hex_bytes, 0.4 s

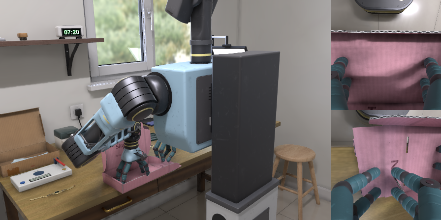R -27 555 1285, -23 95 -21, -70 -31 -65, 16, tips 19 -16 131, 19 16 131, -19 16 131, -19 -16 131. L -152 571 1133, 0 100 0, -73 0 -68, 112, tips 19 67 131, 19 -66 131, -19 -66 131, -19 66 131. Base. Camera 584, -1 25 97, 100 3 0

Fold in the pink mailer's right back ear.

7C199E887800800800DA8800800800800800800800800800800800800800800800800800800170800800800800818806800800800800800800800800800
